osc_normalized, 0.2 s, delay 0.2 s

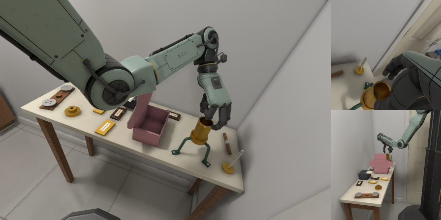R 256 -538 218, 3 -8 -100, -98 -19 -1, 66, tips 19 13 148, 31 98 150, 8 98 150, -13 48 78. Base. Camera -107 -226 555, 74 -27 -62, -20 -96 18

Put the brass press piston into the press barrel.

[-0.103, -0.126, 0.000, -0.082, 0.021, 0.190, 0.13, -0.005, 0.046, 0.000, 0.005, -0.045, 0.000, 0.000, -0.043, 0.000, 0.000, 0.000, 0.000, 0.000, 0.000, 0.000]
